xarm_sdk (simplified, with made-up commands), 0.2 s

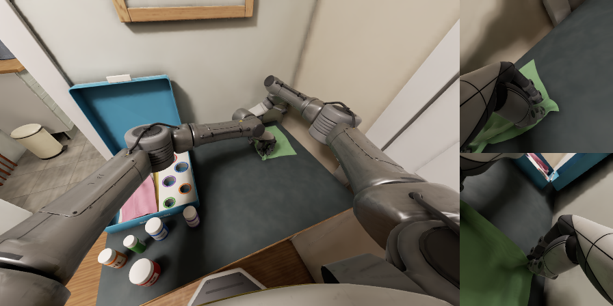R 786 -273 37, 15 7 -99, -8 99 6, 0, tips 17 41 134, 25 53 135, 7 52 136, -11 51 132. L 608 -288 16, 0 -3 -100, -4 100 -3, 0, tips 17 -42 132, 24 -58 135, 6 -58 134, -11 -54 132. Base. Head -12 46. Camera 136 -19 557, 68 -14 -72, -20 -98 0
right.set_servo_cartesian([785.6, -272.9, 37.2, 176.7, 9.0, -175.7])
right.set_gripper_position(0)
right.move_thumb(16.9, 40.7, 134.4)
right.move_index(24.5, 52.9, 135.3)
right.move_middle(7.1, 52.0, 136.0)
right.move_ring(-11.2, 51.0, 131.6)
left.set_servo_cartesian([608.5, -287.9, 15.7, -178.5, 0.0, -178.0])
left.set_gripper_position(0)
left.move_thumb(17.4, -42.3, 132.3)
left.move_index(24.1, -57.5, 134.8)
left.move_middle(6.3, -57.8, 134.5)
left.move_ring(-11.4, -54.5, 131.8)
base.move(0.0, 0.0, 0.0)
head.move(-11.6, 45.8)

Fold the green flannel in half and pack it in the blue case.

right.set_servo_cartesian([785.8, -272.8, 37.2, 176.7, 8.9, -175.6])
right.move_thumb(18.9, 56.5, 128.3)
right.move_index(22.3, 43.4, 131.7)
right.move_middle(5.8, 46.5, 133.0)
right.move_ring(-11.2, 51.7, 131.6)
left.set_servo_cartesian([608.5, -286.7, 13.0, -178.8, -0.1, -178.0])
left.move_thumb(20.4, -69.3, 120.3)
left.move_index(21.3, -41.2, 127.2)
left.move_middle(6.2, -49.4, 130.9)
left.move_ring(-11.4, -53.5, 131.8)
